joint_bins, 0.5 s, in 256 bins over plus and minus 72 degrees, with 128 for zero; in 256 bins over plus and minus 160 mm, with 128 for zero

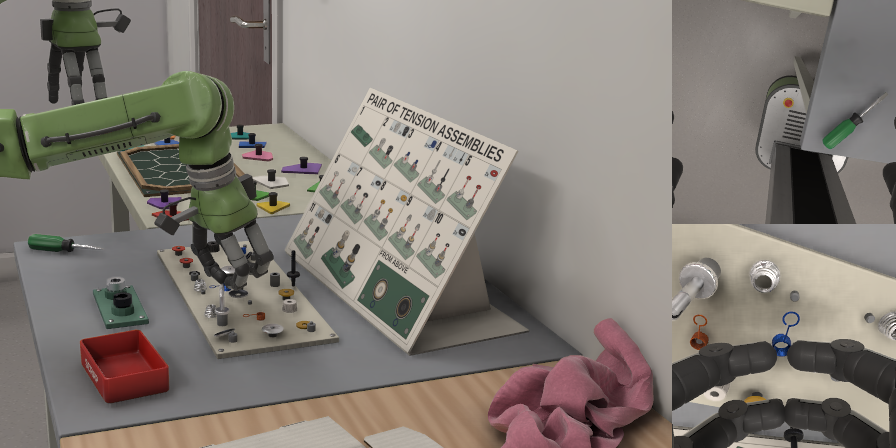R joints 4 -8 39 70 152 107 30, 539 -206 42, 22 9 -97, -37 93 0, 5, tips 18 -11 131, 18 10 131, -18 7 130, -18 -7 130. L joints 0 -55 94 76 112 158 -147, 369 198 201, -1 0 -100, 20 -98 0, 126, tips 18 74 147, 18 -74 147, -18 -74 147, -18 74 147. Torso joints 789. Base. Camera 261 -1535 587, 28 90 -32, 96 -29 2

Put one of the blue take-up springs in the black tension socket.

126 93 136 159 126 133 125 0 128 128 128 128 128 128 128 128 128 128 128 128 128 128 128 127 128 128 128 255 128 128 128 128 128 128 128 128 128 128 128 128 128 128 128 128
